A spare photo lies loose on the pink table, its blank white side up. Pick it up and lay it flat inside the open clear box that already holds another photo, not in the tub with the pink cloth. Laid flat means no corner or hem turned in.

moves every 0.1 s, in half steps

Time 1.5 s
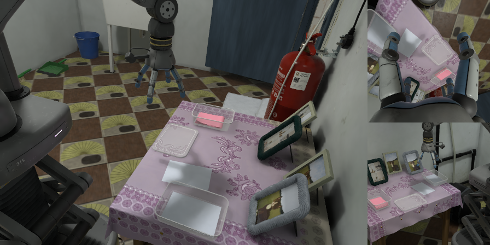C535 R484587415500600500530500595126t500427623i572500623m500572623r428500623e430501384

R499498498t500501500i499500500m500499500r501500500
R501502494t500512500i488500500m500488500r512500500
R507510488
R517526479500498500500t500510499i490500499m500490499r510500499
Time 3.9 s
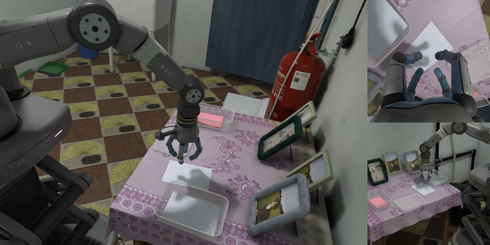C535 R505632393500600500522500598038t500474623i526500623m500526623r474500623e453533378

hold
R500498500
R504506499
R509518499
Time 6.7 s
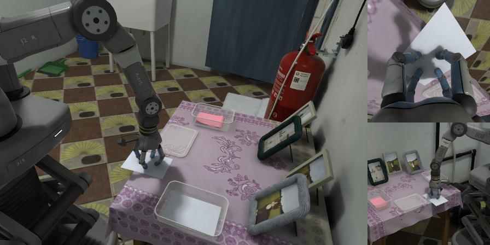C535 R477649404500600500531500595041t500473623i527500624m500527623r473500623e448532389

R480462506
R465456509i500500499m500499500r501500500
R463464510
R470476509
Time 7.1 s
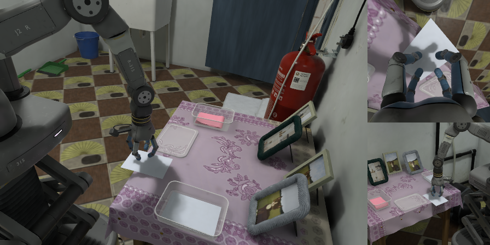C535 R471642406500600500531500595040t500473623i527500623m500526623r474500623e444524391

R482486505
hold
hold
hold
Rt500479500i493500500m500513501r508500501
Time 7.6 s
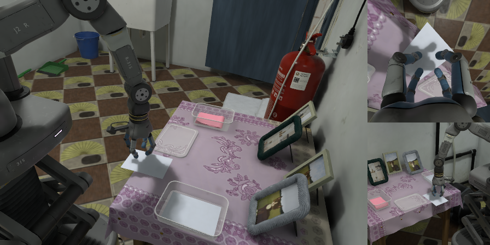C535 R469641407500600500531500595040t500473623i527500623m500526623r474500623e443522391

Rt500472501m500518502r516500494
Rt500471499m500518502r516500493
Rt500477497m500518500r516500492
Rt500482497m500518499r515500491
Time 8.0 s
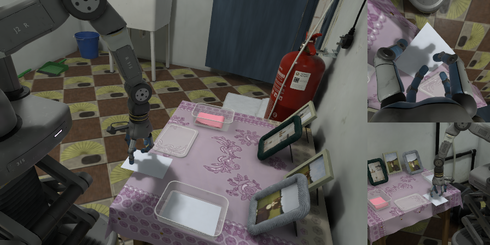C535 R469641407500600500531500595096t500438622i520500623m500548625r492500617e443522391

Rt500487498m500518498r514500490
Rt500491498m500518496r513500489
Rt500491498m500518495r512500488
Rt500492498m500515495r511500488
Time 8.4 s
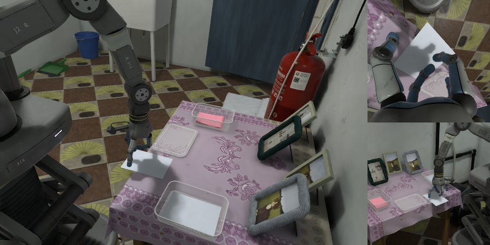C535 R469641407500600500531500595126t500425620i520500623m500569621r508500604e443522391

Rt500493498m500511497r510500487
Rt500493497m500508497r508500488
Rt500493497m500506498r505500490
R497498499t500493497m500506498r502500493
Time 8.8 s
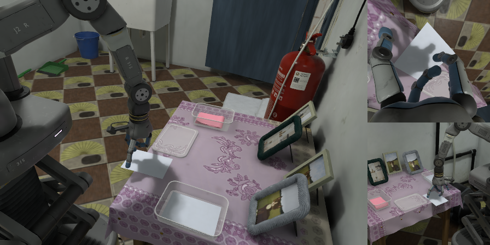C535 R469641407500600500531500595126t500416617i520500623m500579618r517500590e443522391

R487498502t500494497m500505498
R474502508500498500500t500495497m500505498r500500498
R459510514m500505498
R448520516500498500500
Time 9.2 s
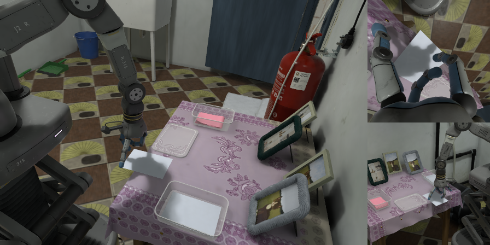C535 R463643409500600500530500595126t500410614i520500623m500586616r517500587e442522393

R457536512m500503499
R473550506500498500500
R491556501
R503550498
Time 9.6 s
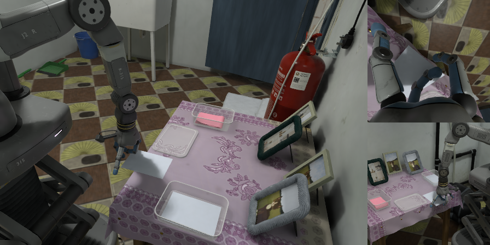C535 R458654410500600500529500596126t500410613i520500623m500588615r517500587e442529398

R517532493
R525514490
R528502491
R523494491
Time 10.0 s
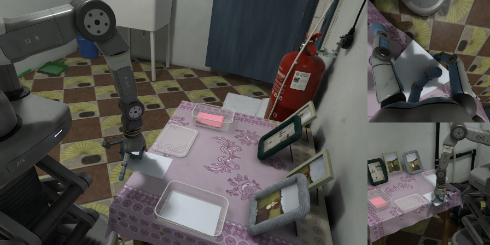C535 R463657409500600500529500596126t500410613i520500623m500588615r517500587e445535397

R515482494
R508468497
R503458498
R505454497
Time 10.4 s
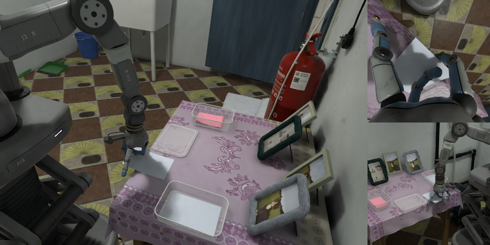C535 R466650408500600500529500596126t500410613i520500623m500588615r517500587e445530395

R505460497
R505468497
R503482498
hold
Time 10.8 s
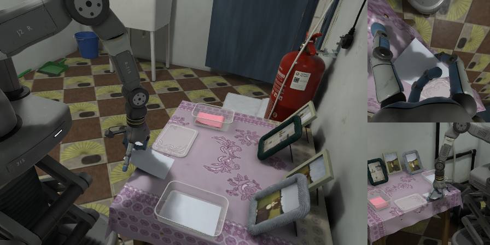C535 R467645408500600500529500596126t500410613i520500623m500588615r517500587e444525393

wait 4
Rr496500510
Rr494500511
Rr494500511
Rr495500509
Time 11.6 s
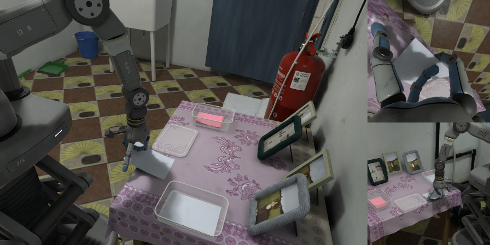C535 R467645408500600500529500596126t500410613i520500623m500588615r512500597e444525393

Rr497500507
Rr498500506
Rr498500506
Rr498500505
Rr497500505
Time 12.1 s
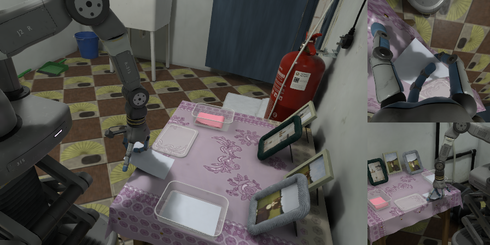C535 R467645408500600500529500596126t500410613i520500623m500588615r508500608e444525393

Rr497500505
Rr497500505
hold
hold
Ri498500501
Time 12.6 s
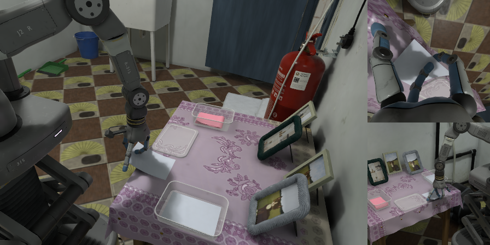C535 R467645408500600500529500596126t500410613i520500623m500588615r504500613e444525393

Ri492500501
hold
Ri492500500
Ri491500499
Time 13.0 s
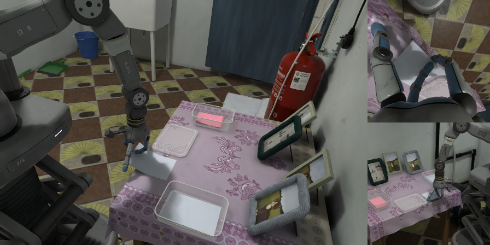C535 R467645408500600500529500596126t500410613i513500625m500588615r504500614e444525393

Ri493500499
hold
hold
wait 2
R501488497
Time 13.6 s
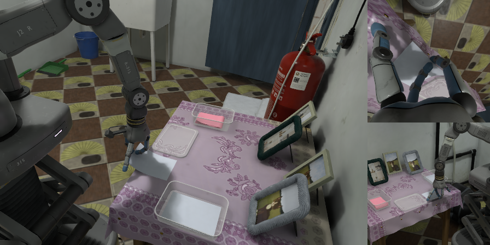C535 R467645408500600500529500596126t500410613i512500625m500588615r502500615e444525393

R505476497
R511458495
R517440493
R525422490
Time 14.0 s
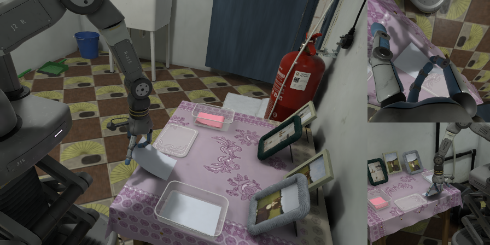C535 R470635407500600500529500596126t500410613i512500625m500588615r502500615e442519390

R529410490
R534404489
R534406486
R533418485
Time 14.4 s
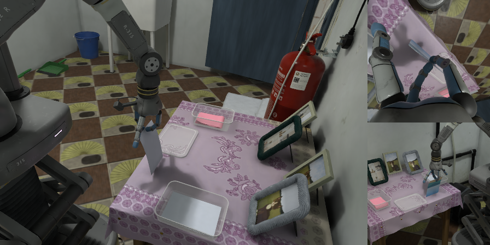C535 R478615404500600500529500596126t500410613i511500625m500588615r502500615e437508384

R533432480
R535450469
R537468455500502500500
R544486441
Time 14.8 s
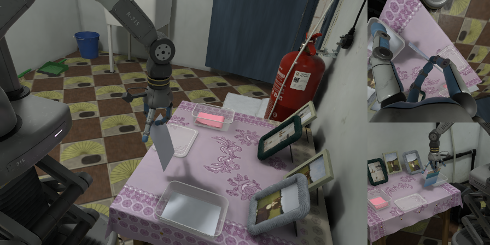C535 R486606397500600501529500596126t500410613i511500625m500588615r502500615e436505379

R551496429499502498500
R554502420499502498500
R555502417500502500500
R555502417500502500500
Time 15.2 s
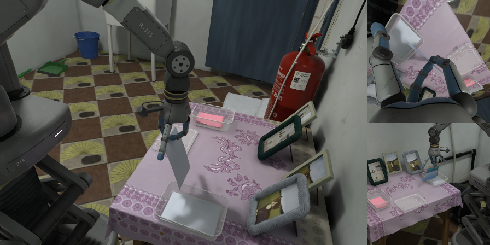C535 R498607380499600501531500595126t500410613i511500625m500588615r502500615e442509371

R555502417499502498500
R556502418499504498500
R554502420
R548502429
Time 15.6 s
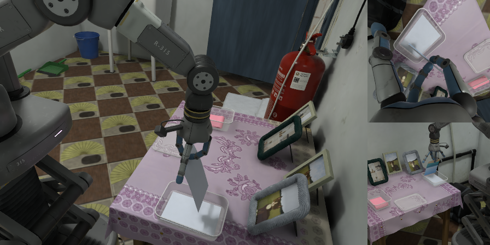C535 R510608363500600501532500595126t500410613i511500625m500588615r502500615e449517362

R539500440499502498500
R527500458
R515500475
R505498489
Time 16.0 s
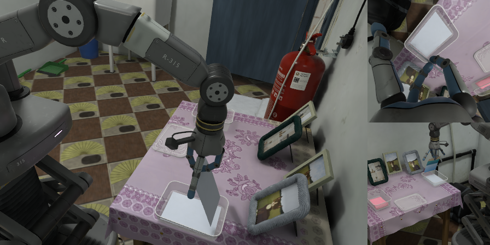C535 R516609355500600500533500594126t500410613i511500625m500588615r502500615e452524357

hold
R499496498
hold
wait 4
R502510499
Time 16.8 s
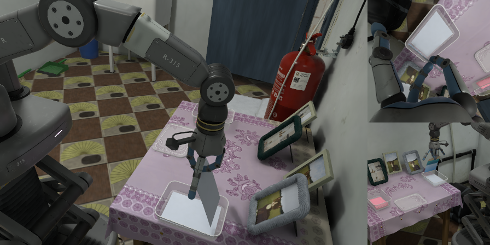C535 R516608355500600500533500594126t500410613i511500625m500588615r502500615e452525357

R503522498
R505536497500502500500
R506540498
R502538499
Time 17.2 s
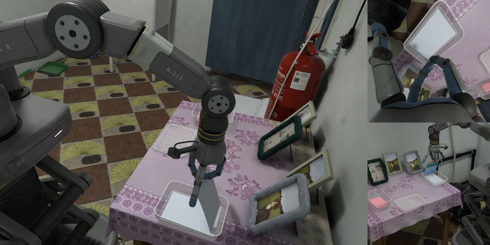C535 R517616354500600500534500594126t500410613i511500625m500588615r502500615e455530357

R496530501
R482528505
R468528510
R461530514
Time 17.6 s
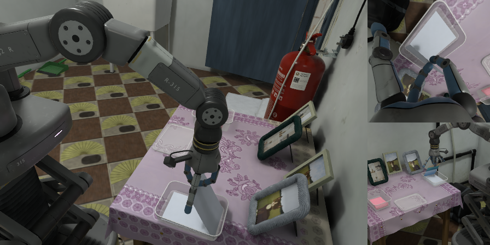C535 R514623356500600500534500594126t500410613i511500625m500588615r502500615e455531358

R459534514
R461536514
R465540512
R471544510
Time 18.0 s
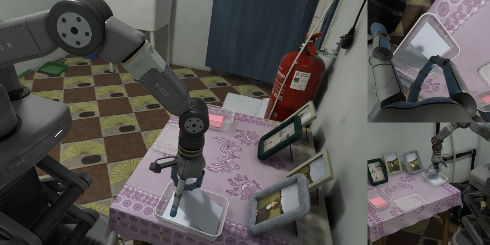C535 R506631359500600500534500594126t500410613i511500625m500588615r502500615e454529359

R474546508
R480538506
R488526503
R493514500
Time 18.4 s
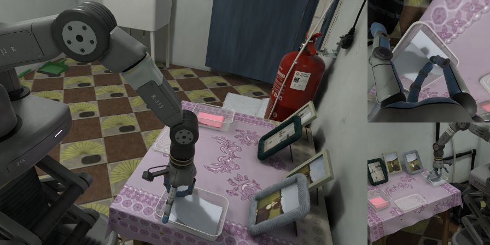C535 R502640360500600500534500594126t500410613i512500625m500588615r502500615e455532360

hold
hold
R497496499
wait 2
Ri508500500
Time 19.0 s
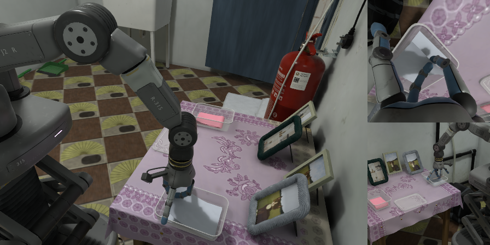C535 R502641360500600500534500594126t500410613i512500625m500588615r502500615e455533360

hold
Ri508500500
Ri508500499
Ri508500499
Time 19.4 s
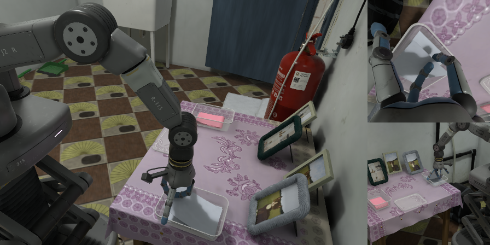C535 R502640360500600500534500594126t500410613i520500625m500588615r504500614e455533360

Ri508500499
Ri508500499
Ri509500499
Ri510500500
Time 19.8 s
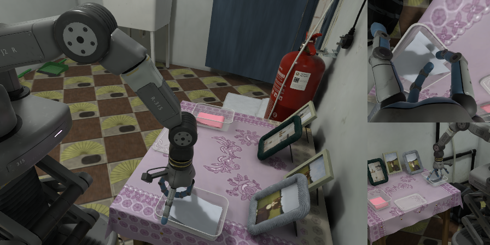C535 R502640360500600500534500594126t500410613i529500624m500588615r504500614e455533360

Ri509500500
hold
hold
R500488500t500510506i526500500m500481508r483500508
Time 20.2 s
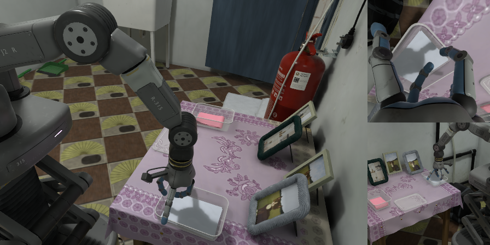C535 R502640360500600500534500594126t500410613i537500624m500588615r504500614e455533360

R500474500t500518510i533500500m500485508r435500513
R497452499i531500498m500488506r426500508
R497434499t500509504i517500498r441500500
R499422503
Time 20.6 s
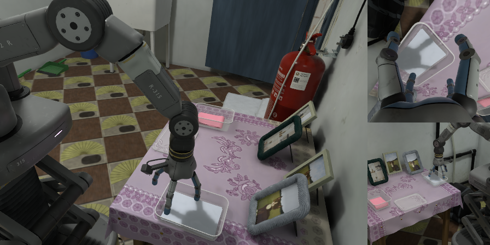C535 R502631360500600500534500594126t500427623i570500623m500573623r439500627e453526360

R500416507
R501418509
R500426507
R501446504
